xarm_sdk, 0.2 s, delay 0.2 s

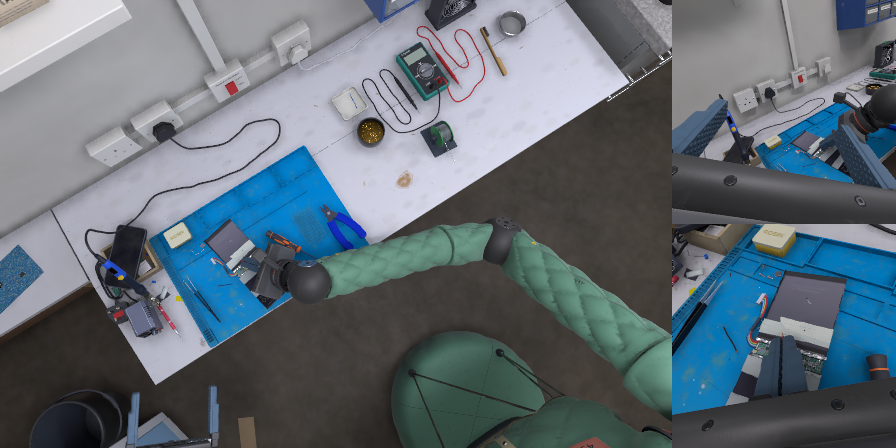R 772 312 777, 59 49 -64, 64 -77 0, 1. L 603 493 1032, 86 -50 -7, -48 -76 -43, 110. Camera 603 171 1804, 13 -8 -99, -54 -84 -1
right.set_servo_cartesian([771.7, 312.1, 776.8, -179.7, -50.0, 39.7])
right.set_gripper_position(6)
left.set_servo_cartesian([602.9, 492.7, 1032.3, -99.7, -63.9, -111.4])
left.set_gripper_position(850)

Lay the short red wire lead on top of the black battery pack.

right.set_servo_cartesian([771.5, 312.2, 774.5, -179.7, -50.0, 39.7])
right.set_gripper_position(8)
left.set_servo_cartesian([602.8, 492.9, 1032.2, -99.6, -63.8, -111.5])
